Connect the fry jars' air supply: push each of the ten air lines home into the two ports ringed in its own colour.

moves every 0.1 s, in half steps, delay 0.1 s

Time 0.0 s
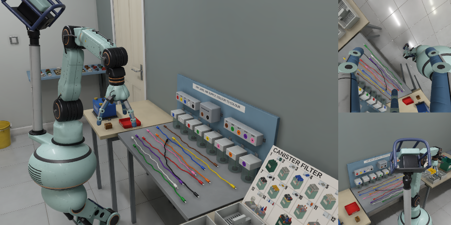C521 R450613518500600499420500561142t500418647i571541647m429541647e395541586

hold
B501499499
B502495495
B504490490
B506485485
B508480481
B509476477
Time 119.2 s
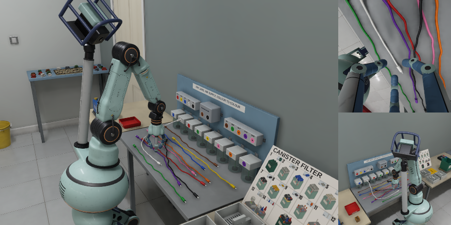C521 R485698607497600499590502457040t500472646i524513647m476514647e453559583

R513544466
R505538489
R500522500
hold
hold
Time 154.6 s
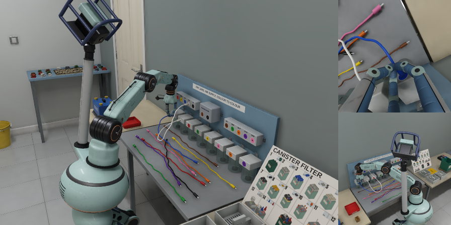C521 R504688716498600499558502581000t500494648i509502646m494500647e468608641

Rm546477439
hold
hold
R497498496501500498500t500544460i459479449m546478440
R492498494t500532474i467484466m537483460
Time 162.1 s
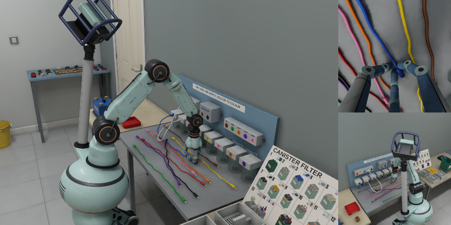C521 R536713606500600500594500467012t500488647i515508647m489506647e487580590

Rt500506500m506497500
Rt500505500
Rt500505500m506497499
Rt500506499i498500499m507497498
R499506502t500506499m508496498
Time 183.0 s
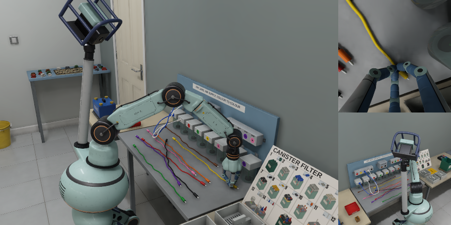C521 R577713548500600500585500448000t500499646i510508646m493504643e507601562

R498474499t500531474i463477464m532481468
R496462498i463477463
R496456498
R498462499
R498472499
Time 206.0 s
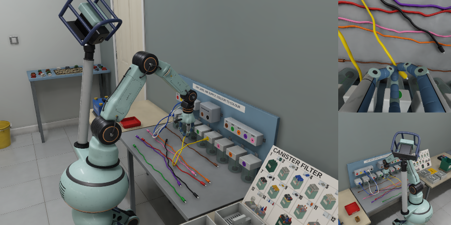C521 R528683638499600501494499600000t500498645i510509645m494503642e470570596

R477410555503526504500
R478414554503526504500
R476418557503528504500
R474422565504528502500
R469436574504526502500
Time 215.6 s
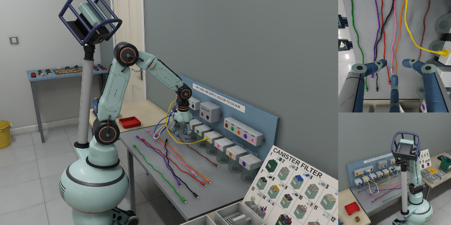C521 R522673596502600504600498498040t500472647i524514647m475514647e454558578

R512534401497524501500
R514534402497524501500
R515534403497524501500
R514534402497522501500
R514534402497524501500
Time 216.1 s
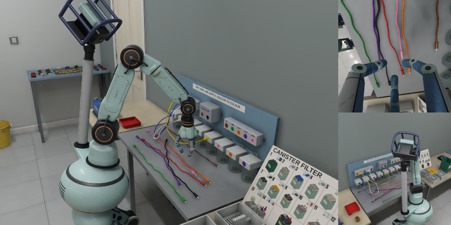C521 R526683568501600503597500475040t500472647i524514647m475514647e463561573

R514534402497524501500
R514536400497524501500
R515538403496524503500
R514544409496522503500
R511556425497518501500
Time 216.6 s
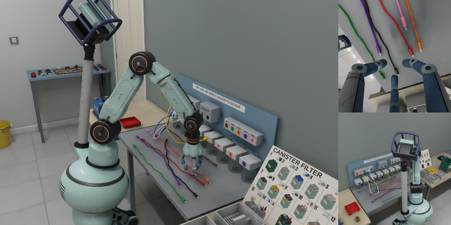C521 R530693541499600502589501454040t500472647i524514647m475514647e476568562

R506562447498514499500
R504554475
R501536494
R500516500
hold
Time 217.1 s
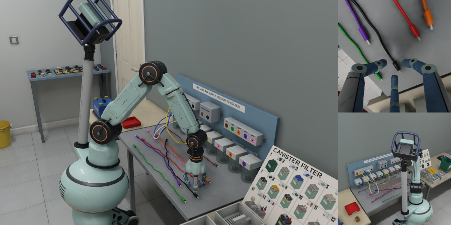C521 R531706532500600501585501447040t500472647i524514647m475514647e485575556

hold
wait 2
R499502502t500505500i496497500m505497500
R496504500
R494508499t500505500i496497500m505497500
R494510499498498499500t500510496i488493495m513493494
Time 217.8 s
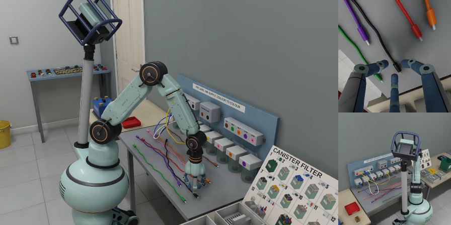C521 R531707532500600501585501447031t500477647i521512647m480512647e485575556

R494510499t500505498i494497498m506496497
R496510500t500498501i501501501m498501501
R496510498499500502500
R498510499
R500512500
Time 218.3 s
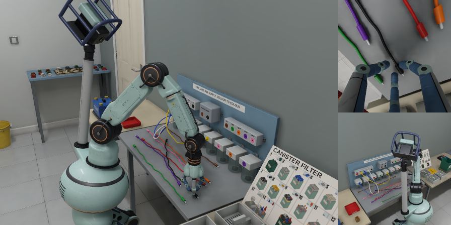C521 R530710531500600500585500448027t500478647i518510646m481511647e486576556

R500512500
R500510500
R500510500
R499512502
R500512500
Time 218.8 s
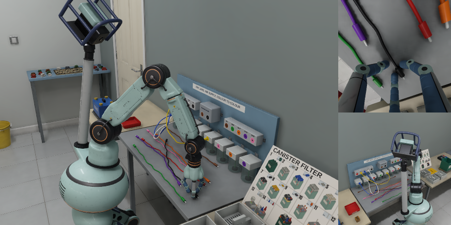C521 R530713531500600500585500448027t500478647i519511646m481511647e488577556

R500500500
hold
hold
hold
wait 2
R499500502501500498500t500505500i496498500m504497500
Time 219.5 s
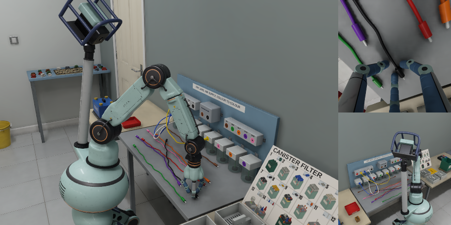C521 R530713531500600500585500448028t500478647i519511647m481511647e488578556

R499502502501498498500
Rt500506500i496497500m505497500
Rt500505500i496497500m504498500
Rt500505500i496497500m504498500
Rt500505500i495498500m505498500
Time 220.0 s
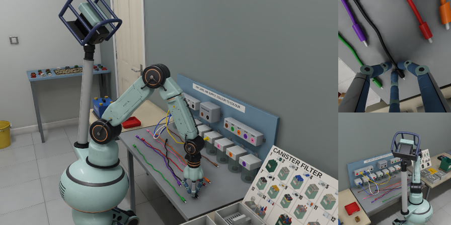C521 R529713532500600500586500449014t500486647i514507647m486508647e488577556

Rt500505500i499500500m505498500
Rt500505500m506497500
Rt500506500i500501499m506497499
Rt500506500m506497499
Rt500506499m507497499
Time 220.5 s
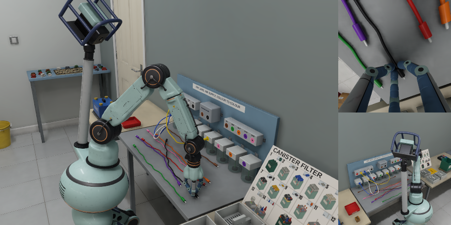C521 R529713531500600500586500449007t500494647i515508647m490505647e487577556

Rt500506499
Rm507497499
Rm507496499
Rm508496498
Rt500511494i489494494m513493492
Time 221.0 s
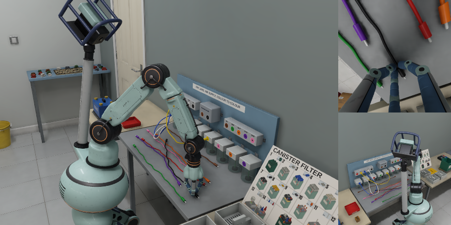C521 R529712531500600500586500448005t500495648i516508647m492504649e487577556

Rt500527481i469483477m533482471
Rt500539466i457476456m544475447
Rt500541460i456475448m546473437
R499502502t500540461i459475451m546474438
R500492500
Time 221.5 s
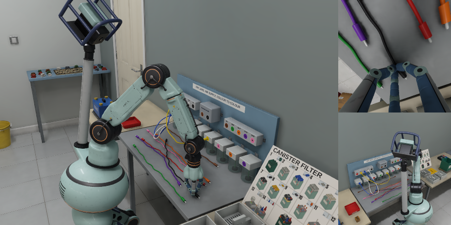C521 R529713532500600500586500449000t500499646i509506644m493504648e487577556

R500476500
R501460498t500536467i463477460m543475448
R500456500t500532473i467480468m540477457
R502462501t500528479i472483476m535480467
R500472500t500523485i478486484m530483476
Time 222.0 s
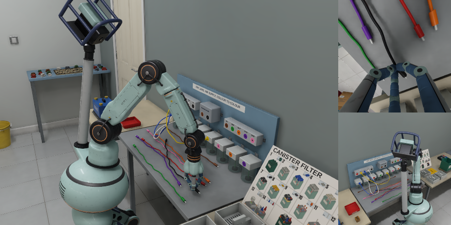C521 R530704532501600500586500449000t500498647i510506645m493504648e482572558

R501484498t500522485i478487484m529484476
hold
R500500500
hold
hold
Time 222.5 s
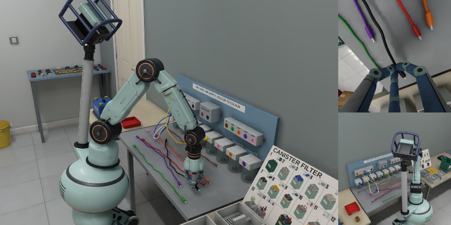C521 R529702531500600500586500449000t500498647i510506645m492503648e481571558

hold
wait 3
Rm530484476
hold
hold
hold
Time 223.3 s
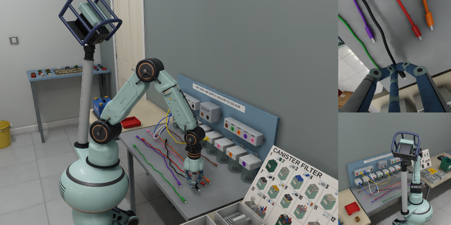C521 R529702531500600500586500449000t500498647i510506645m492503648e481571558

hold
hold
hold
hold
hold
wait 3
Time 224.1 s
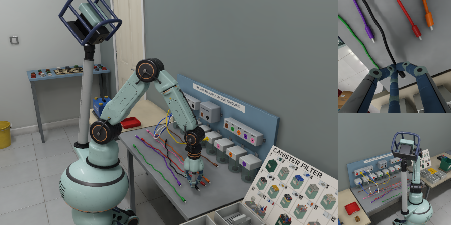C521 R529702531500600500586500449000t500498647i510506645m492503648e481571558

hold
hold
hold
hold
hold
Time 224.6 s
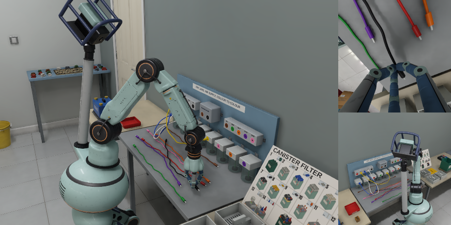C521 R529702531500600500586500449000t500498647i510506645m492503648e481571558

hold
R502478501500498500500
R506452501501496498500
R514426498502488496500
R522408496503478495500
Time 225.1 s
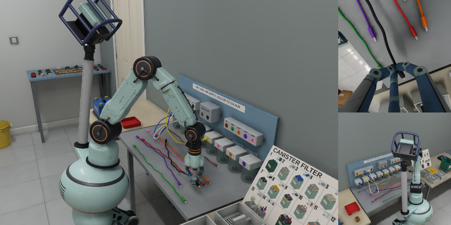C521 R531692531502600501588499452000t500498647i510506645m492503648e475568560

R530400495503474495500
R533400496504474496500t500526481i473484478m535482469
R536396496504474496500t500530477i469482473m539480463
R534400495504474496500t500533473i466480467m542478456
R534400495504474496500t500536468i463478460m544476449
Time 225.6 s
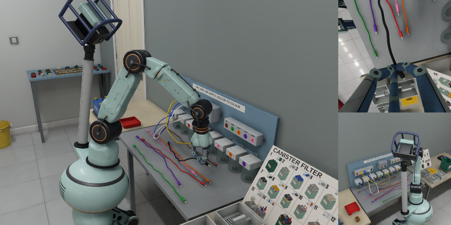C521 R540664530506600505597496476000t500498647i510507645m492503648e466563562

R534396495504474496500t500539463i460476454m546475441
R533398496504474496500t500540461i459475451m547475438
R534400495504474496500
R534400495506474496500
R533402501506474496500
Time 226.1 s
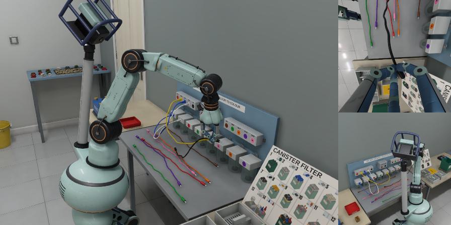C521 R549635529508599511600492500000t500499646i509507644m492502648e467563560

R526422529506474496500
R517448560506474496500
R501490583506474496500
R487524597506474496500t500536467i463477459m545477447
R480540597508476497500t500532474i467479468m541479457
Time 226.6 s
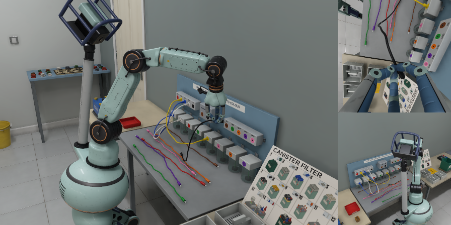C521 R551626547507598518596488524000t500499646i509507644m492502648e465562565

R480540597507476499500t500530476i468480471m540479460
R481540596507474499500t500534471i465478465m543478453
R480542597507474499500
R480542597507474499500i465478464
R481540596507474499500t500537466i462477458m545477445
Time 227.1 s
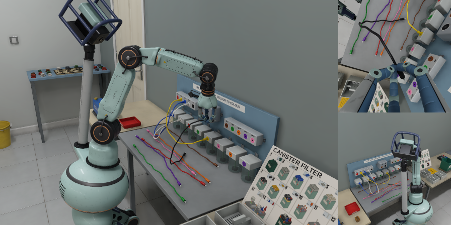C521 R546637574503597525588485546000t500499646i509507644m492502648e459559571

R480542597507474499500t500539462i460475452m547476438
R480542597509474500500
R483540597509474500500
R483540597506474501500m547476438
R483540597506476501500t500539462
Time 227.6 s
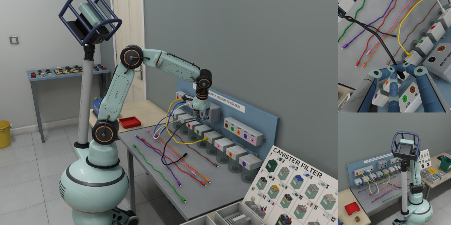C521 R540649601496595531573482566000t500499646i509507644m492502648e461560576

R485540597508476502500t500537464i461476455m546476442
R502536590508476502500t500538464
R523530579506480501500t500539462i460475452m547476438
R535522555504488500500
R535510529
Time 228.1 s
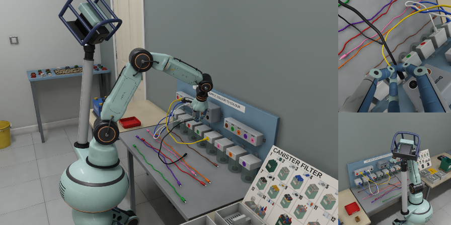C521 R541657622488593534560480577000t500499646i509507644m492501648e469565581

R521502511
hold
hold
hold
hold
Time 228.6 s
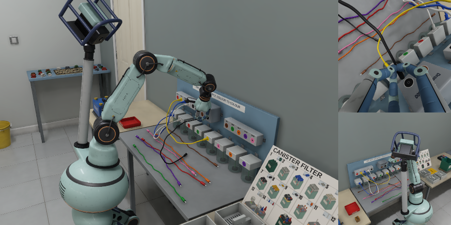C521 R545658625488593534560479577000t500499646i509507644m492501648e473568583

hold
hold
Rt500535468i463477461m545478448
Rt500531474i468479469m541481458
Rt500526480i473482477m536483467
Rt500521485i479486484m531486476
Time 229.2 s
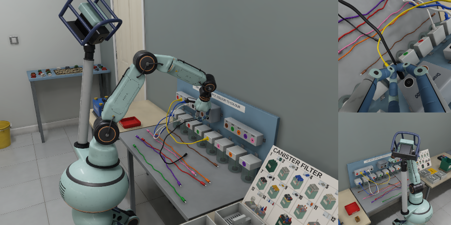C521 R545658625488593534560479577000t500499646i509507644m491501648e473568583

hold
Rt500522485i477486483m532486475
R504500502500496500500t500523484i476485482m533485473
R507498504499490502500t500524483i475485481m534485472
R509498504499486502500t500525482i475484480m535484471
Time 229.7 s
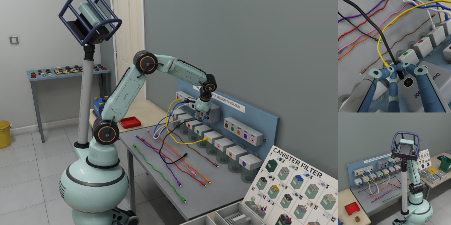C521 R545658625487593534557479579000t500498647i510507645m491501648e475569584

R510498503498486499500i474483479m535484470
R509498504498486499500t500526481i473483478m536483468
R509498504499486502500t500527480i472482477m537483467
R509500504500490500500t500529477i470481473m539482463
R509504504t500531475i468480470m541481459
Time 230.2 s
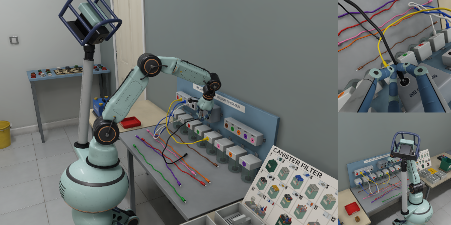C521 R548658626482593531547480586000t500499646i509507644m491501648e479572585

R506504505t500532474i467479469m542480458
R506504505t500532473i466479467m542480456
R507502504t500533472m543480454
R505502503
R505500503t500531476i468480471m541481460
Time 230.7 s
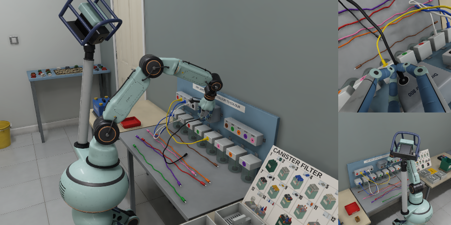C521 R549658627483594531547480586000t500499646i509507644m491500648e480573586

R505498503t500532473i466479467m542480456
R505500503503500495500t500535469i463477462m545479449
R504500502507500486500t500538464i461476455m547478442
R504500500510500480500t500539462i460475452m546481441
R504500500511500479500
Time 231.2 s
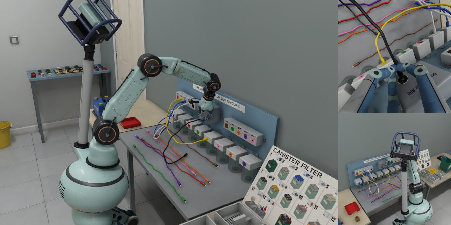C521 R550658627490593535544473585000t500499646i509507644m492497646e477571585

R506502501511502479500
R504500502510502480500
R507498504508502484500
R513498506
R516498508502500496500
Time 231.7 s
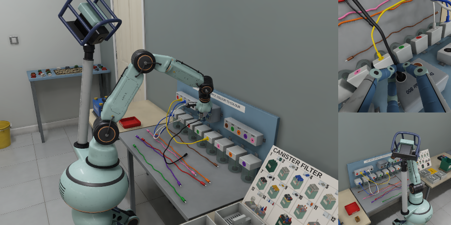C521 R550659628503591542540461583000t500499646i509507644m492496646e472567583

R503500499500500500500
hold
R503500499501502498500
hold
hold
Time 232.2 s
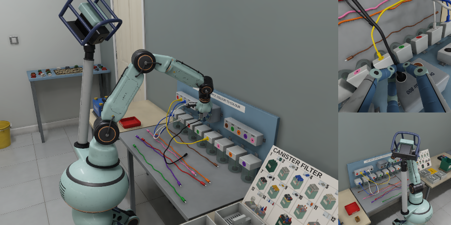C521 R550659628503591542540461583000t500500646i509507644m492496646e471567583

hold
R503496499
R504494500502500496500
R508494502502502496500
R511496505
R516496508
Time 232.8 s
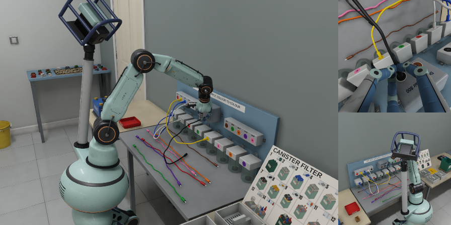C521 R550658628504591542540460583000t500499646i509507644m492496646e471566582

R520498510
R521498511
R521498511
R524496510502502496500m547482441
R530496513
